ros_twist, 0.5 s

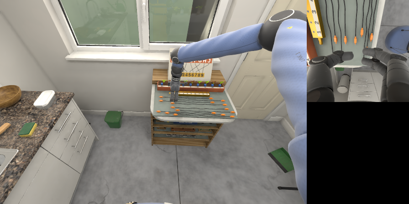R 867 -139 987, 0 1 -100, -100 4 0, 21, tips 0 -23 159, 15 21 160, -15 21 160. Base. Camera 141 -3 1713, 68 2 -73, 2 -100 0

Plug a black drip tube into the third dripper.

twist: {linear: {x: 0.003, y: 0.003, z: -0.011}, angular: {x: -0.01, y: 0.02, z: 0.06}}
gripper: {position: 0.021}
thumb: {thumb_x: 0.000, thumb_y: 0.000, thumb_z: 0.000}
index: {index_x: 0.000, index_y: 0.000, index_z: 0.000}
middle: {middle_x: 0.000, middle_y: 0.000, middle_z: 0.000}
cmd_vel: {linear: {x: 0.000, y: 0.000}, angular: {z: 0.000}}
